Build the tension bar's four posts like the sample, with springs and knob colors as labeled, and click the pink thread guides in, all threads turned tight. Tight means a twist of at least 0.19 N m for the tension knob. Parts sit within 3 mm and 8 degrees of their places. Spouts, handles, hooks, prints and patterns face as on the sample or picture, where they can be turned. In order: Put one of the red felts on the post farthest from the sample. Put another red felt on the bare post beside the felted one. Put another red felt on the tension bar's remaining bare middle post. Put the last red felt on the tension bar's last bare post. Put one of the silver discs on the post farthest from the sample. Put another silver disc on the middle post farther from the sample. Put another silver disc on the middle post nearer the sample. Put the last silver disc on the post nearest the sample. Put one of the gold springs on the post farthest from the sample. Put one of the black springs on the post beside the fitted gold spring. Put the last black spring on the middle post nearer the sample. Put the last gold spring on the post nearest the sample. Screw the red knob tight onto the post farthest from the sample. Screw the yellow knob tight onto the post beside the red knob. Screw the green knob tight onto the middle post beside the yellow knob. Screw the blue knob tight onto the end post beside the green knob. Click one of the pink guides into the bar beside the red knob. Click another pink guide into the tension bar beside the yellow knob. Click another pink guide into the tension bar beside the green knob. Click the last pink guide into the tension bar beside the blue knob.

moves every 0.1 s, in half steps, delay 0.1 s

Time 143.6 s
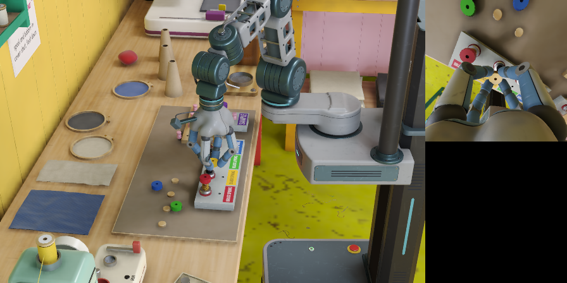C532 R498752626500600499533500594021t500480657i519500657m500520657r479500657e537665684

Rm497484492r515500492
R500502500500500500500t500506497i492500496m498489495r510500495
Rt500501499i498500499m500497499r502500499
R500502500500498500500t500498500i502500500m500502500r499500500
R500502500500484500500t500497500i504500500m500504500r497500500
R501502498500462500500t500493500i507500500m500507500r494500500
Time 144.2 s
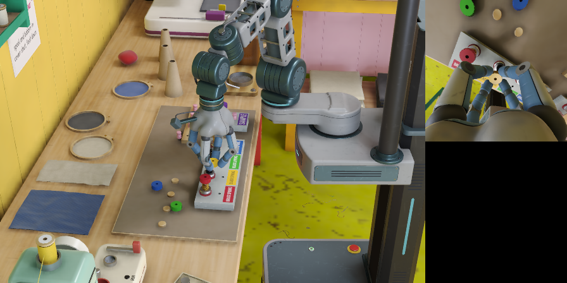C532 R498752626500600500530500595026t500478657i521500657m500522658r476500657e537665684

R500502500500430500500t500492500i509500500m500509500r491500500
R500500500500404500500t500494500i507500500m500506500r495500500
R500500500500390500500t500498500m500503500r498500500
R500500500500388500500r501500500
R500500500500390500500
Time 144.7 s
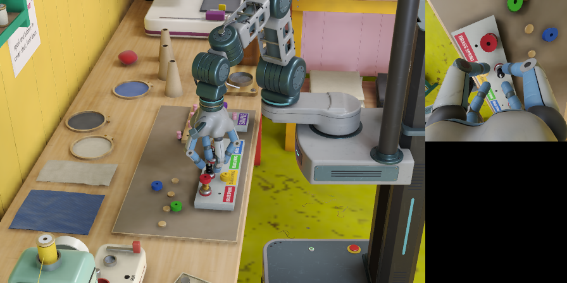C532 R498752626500600500449500586040t500470657i529500657m500530658r470500657e536665684

R500498500500390500500
R500500500500390500500
R500500500500390500500
R500500500500390500500
R500500500500388500500
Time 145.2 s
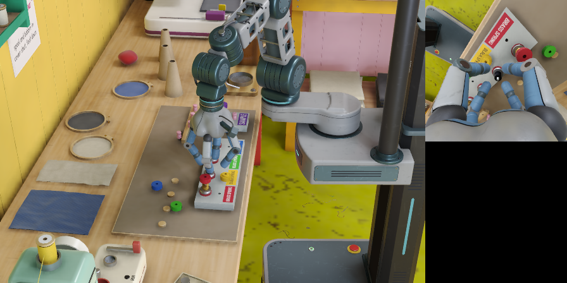C532 R498752626500600500400500503040t500471657i530500657m500530658r471500657e536666684

R500500500500388500500
R500500500500390500500
R500500500500390500500
R499500502502390501500
R499500502502390501500
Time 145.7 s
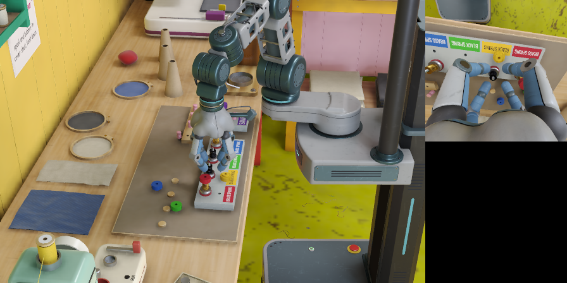C532 R498752626500600500445500417040t500471657i530500657m500530658r471500657e535666685

R502500501500390500500
R503500499500388500500e498508506
R500500500500388500500
R500500500500390500500
R500500500500390500500
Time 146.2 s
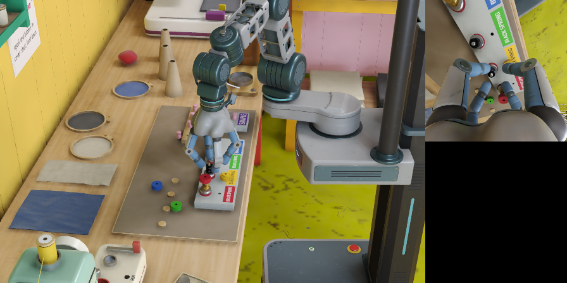C532 R498752626500600500541500409040t500471657i530500657m500530658r471500657e535667685

R500500500500390500500
R500498500500390500500
R500500500500390500500
R500500500500390500500t500504500i496500500m500495500r504500500
R500500500500390500500
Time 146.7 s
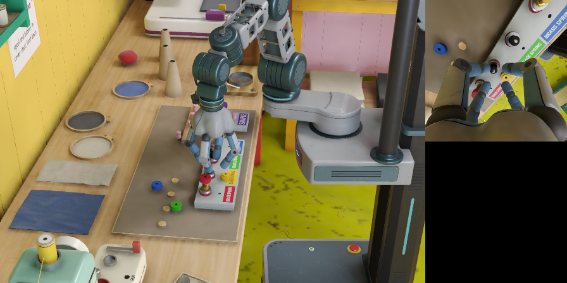C532 R498752626500600500599500486039t500471657i529500657m500529658r471500657e535668686

R500500500500388500500t500505500m500495499r504500500
R500500500500388500500t500505500i496500500m500495499r504500500
R500500500498404499500t500505500i496500500m500495500r504500500
R500500500498444499500t500505500r504500500
R499500502500484500500t500505500i496500500m500496500r504500500
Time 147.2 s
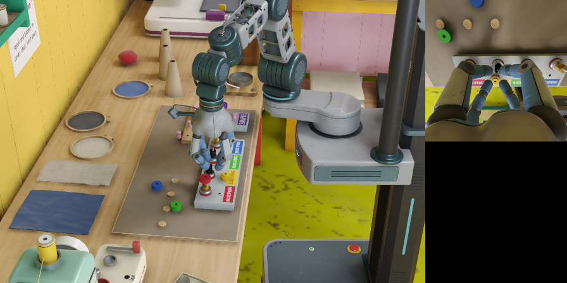C532 R498752626501600499575500566023t500479657i523500657m500521657r477500657e535668686

R499500502500514500500t500505500i496500500m500495500r504500500
R500500500500538500500t500505500m500495500r504500500
R500500500500570500500t500505500i496500500m500496500r504500500
R500500500500596500500t500505500i496500500m500495500r504500500
R500500500500608500500t500505500i496500500m500495500r504500500
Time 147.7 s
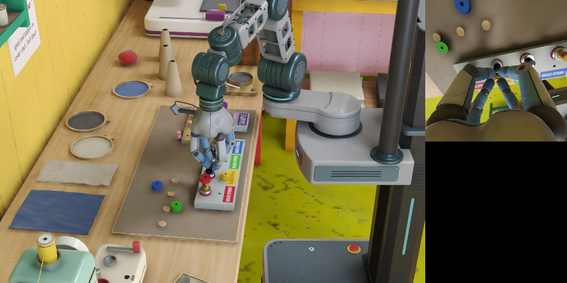C532 R498752626500600499597500525009t500487657i518500657m500515657r483500657e535668686

R500498500500612500500t500505500i496500500m500495500r505500500
R502500501502612501500t500505500i496500500m500495500r505500500e500504500
R503502503503610499500t500502499i496500500m500495500r505500500
R505504506501610498500t500501499i496500501m500495500r505500500
R505506504501610498500i495500500m500495499r506500499
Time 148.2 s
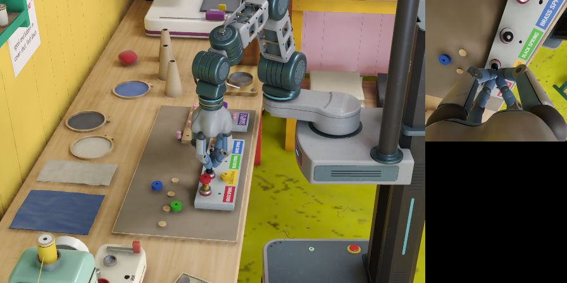C532 R498751626499600499573500431002t500489658i514500658m500510659r487500659e535667686

R504508499501610498500i494500500r507500499
R504508499501610498500i493500499
R502506501501610498500t500503499i494500497m500493497r507500497
R500502500501610498500t500508496i489500493m500487493r512500493
R501502503501612498500t500511494i483500490m500481490r518500489
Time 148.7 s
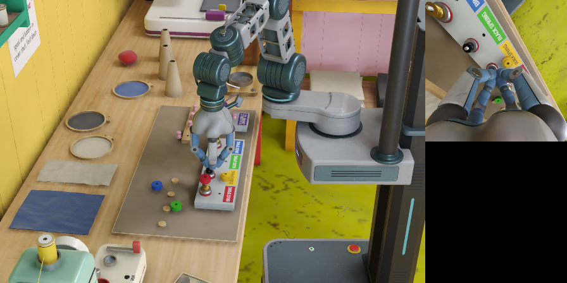C532 R498752626499600500481500402001t500490658i512500659m500510659r489500659e535667685

R503502505501612498500t500511494i482500490m500480489r519500489
R504504508503610499500i482500490
R508504509503610499500
R509508505501610498500
R504510501501612498500e497504501
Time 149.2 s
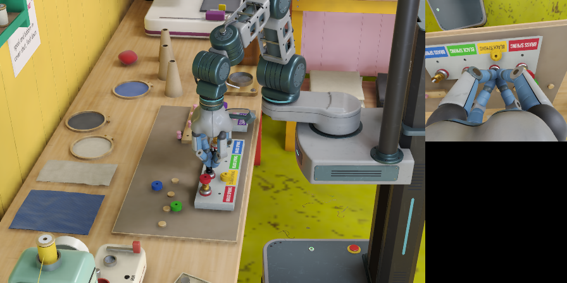C532 R498752626499600501407500464000t500491657i511500658m500508659r489500659e536666684

R500506500501612498500i483500491m500482490r518500490
R501504503501610498500t500503498i493500496m500493496r507500496
R501504504500610500500t500502499i494500497m500494497r506500497
R501504509500612500500m500494496r506500496
R503504511501612498500i494500496m500494496r506500496
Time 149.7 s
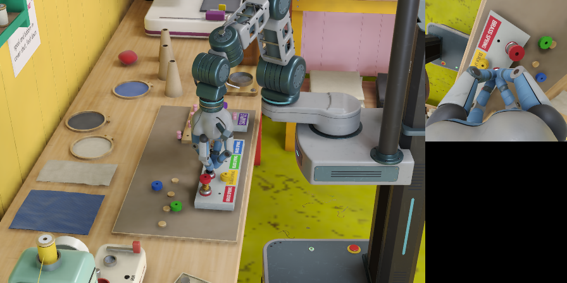C532 R497752624499600499420500559000t500490657i512500659m500509659r488500659e536666684

R506504514501612496500m500494496
R511504518503612497500
R517504518504612495500i494500497r506500497
R519502514504612495500i494500497m500496498
R516502509503598497500
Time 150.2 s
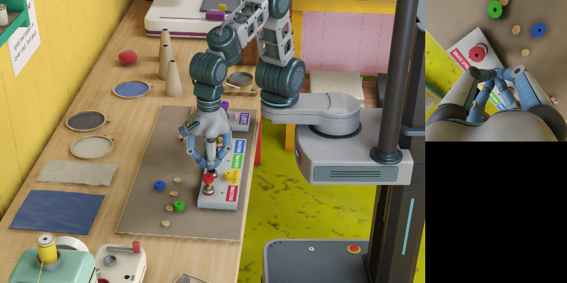C532 R496752626499600498509502600000t500490657i513500658m500506657r487500659e536665684

R518502503503556497500i494500497m500497498
Re497502503
Rm500498498r506500496
hold
Ri495500497
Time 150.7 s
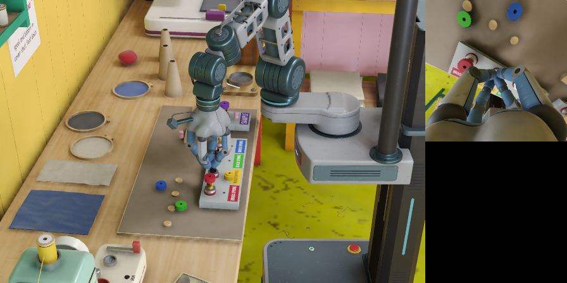C532 R496752627499600499534501594000t500490657i513500658m500506656r486500658e536665684

R517500499501498498500t500499499i498500498m500502500r502500498
R515500500t500490500i508500499m500514501r492500499
R515500500501490496500t500482500i517500500m500524502r482500500
R515498500501476496500t500482500i518500500m500527502r481500500
R512498502501446498500t500489500i512500500m500527503r487500500
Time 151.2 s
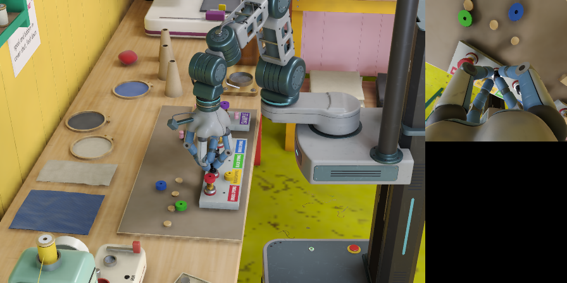C532 R497753627500600500527500596029t500474657i527500658m500522656r473500658e536665684

R502498501500414500500t500501500i499500500m500506501r501500500
R497502503500394500500i496500500r503500500
R497500501500388500500m500498500r504500500
R499498502500388500500t500504500i495500500m500497500r504500500
R500500500500388500500t500504500i495500500m500496500r504500500
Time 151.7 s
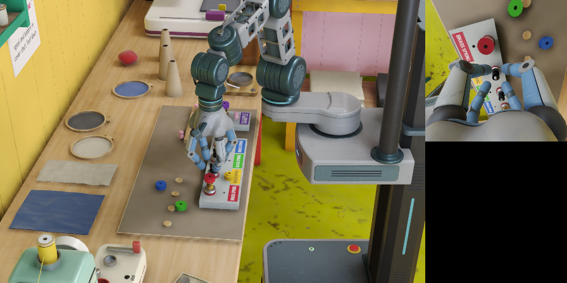C532 R498752627500600500440500580035t500476657i526500658m500530657r472500658e536665684

R500502500500420500500t500504500i495500500r505500500
R500500500500464500500t500504500i495500500m500496500r505500500
R501500498500502500500t500504500i495500500m500496500r505500500
R501500498500524500500t500505500i494500500m500495500r506500500
R501500498500552500500t500505500i494500500m500495500r506500500
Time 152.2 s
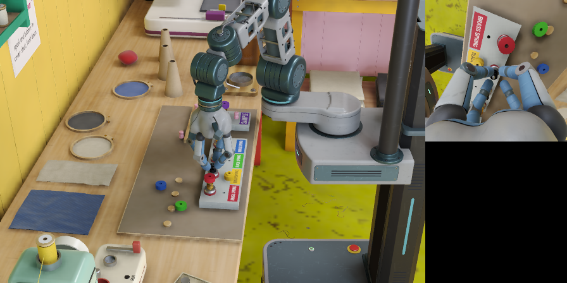C532 R497753627500600500420500560022t500482657i519500658m500524657r479500658e535666684

R500500500500582500500t500505500i494500500m500495500r506500500
R499500502500600500500t500505500i494500500m500495500r506500500
R500500500500604500500t500505500i494500499m500495500r501500499
R500500500500576500500t500505500i494500499m500495500r500500499
R500500500500534500500t500505500i494500499m500495500
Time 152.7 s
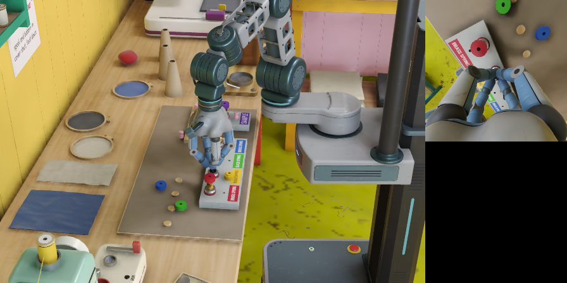C532 R497753627500600500485500599008t500489658i512500658m500516657r485500657e536665684

Rt500505499i494500499m500495500r499500500
Rt500505499i494500499m500495500
Rt500504498i494500497m500497499r503500499
R500500500500504500500t500505497i492500496m500496497r505500498
R501500498500516500500t500506497m500494497r506500498
R501500498500534500500t500506497e497504503
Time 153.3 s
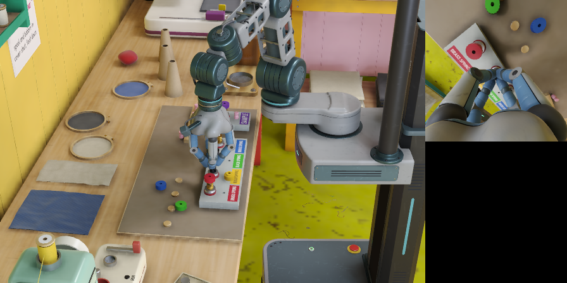C532 R497753627500600500491500600004t500490659i511500659m500513657r486500657e536665684

R502500501500560500500m500495498
R502502501500568500500t500505497i493500496
R501502496500544500500
hold
hold
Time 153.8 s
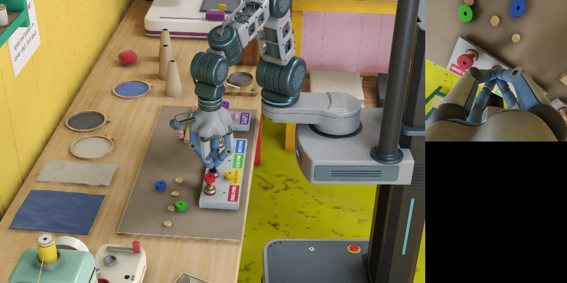C532 R497752627500600500533500594003t500490658i511500659m500513657r487500657e536665684

R503502497500502500500t500504498
R505502497500500500500t500500498i498500497m500498498r500500499
R505502497498488499500t500490500i509500499m500507500r493500501
R503502497498470499500t500481500i519500499m500515500r486500501
R501502498500436500500t500480500i520500500m500516501r485500501
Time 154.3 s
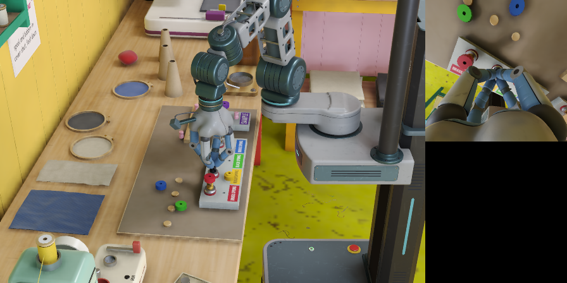C532 R498752627500600500528500596012t500485658i515500658m500516657r484500657e536665684

R500500500500406500500t500487499i514500500m500512500
R500500500500392500500i506500500m500506500
R499500502500390500500t500499500i501500500m500502500
R500500500500390500500t500501500
R500498500500390500500
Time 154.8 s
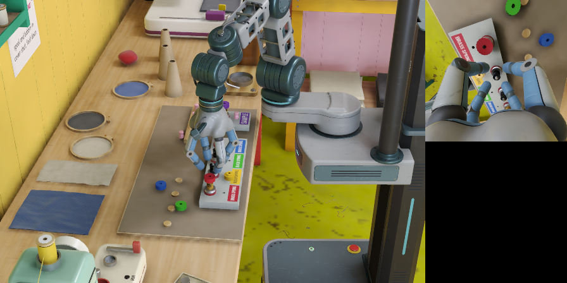C532 R498753627500600500444500583042t500469657i531500658m500530657r471500657e536666684

R500500500500390500500t500501500i499500500
R500500500500388500500
R500500500500388500500t500501500i499500500
R500500500500390500500
R500500500500390500500
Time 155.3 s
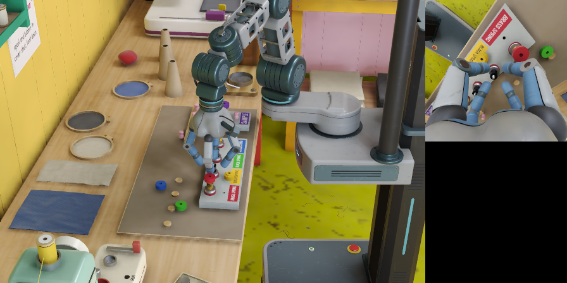C532 R498753627500600500400500496041t500470657i530500658m500530658r471500658e535666684

R500500500500390500500
R500500500500390500500
R500500500500390500500
R500500500500390500500
R500500500500388500500
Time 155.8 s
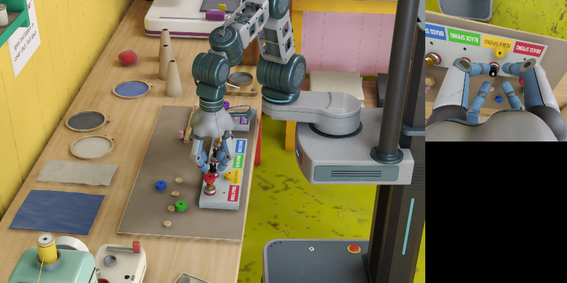C532 R498753627500600500450500414041t500470657i530500658m500530658r471500658e535666685

R500500500502388501500
R500500500502390501500e499508504
R500500500500390500500
R501500503500390500500
R500498500500390500500
